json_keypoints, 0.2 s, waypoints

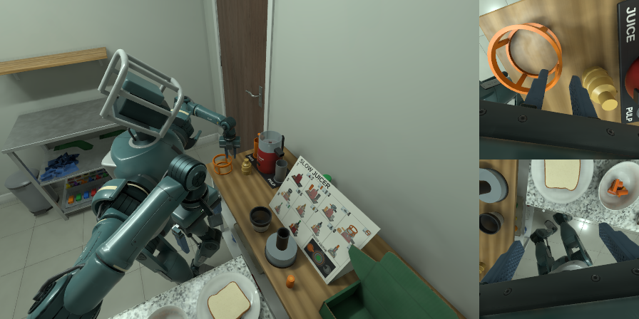R 299 -258 405, 0 -1 -100, -45 -89 0, 110. L 216 411 100, 0 0 -100, 99 11 0, 32. Base. Camera 476 -579 939, -16 75 -65, 98 18 -4
{"right": {"points": [298.8, -257.6, 525.0, 328.8, -200.3, 404.8, 269.7, -316.1, 405.2]}, "left": {"points": [216.1, 411.5, 220.5, 241.9, 413.8, 100.4, 189.8, 408.0, 100.6]}, "base": [0.0, 0.0, 0.000]}

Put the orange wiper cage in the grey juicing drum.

{"right": {"points": [298.6, -257.5, 524.7, 328.6, -200.2, 404.5, 269.6, -316.0, 404.9]}, "left": {"points": [217.5, 411.3, 205.5, 243.3, 413.3, 85.4, 191.2, 408.0, 85.6]}, "base": [0.0, 0.1, 0.000]}
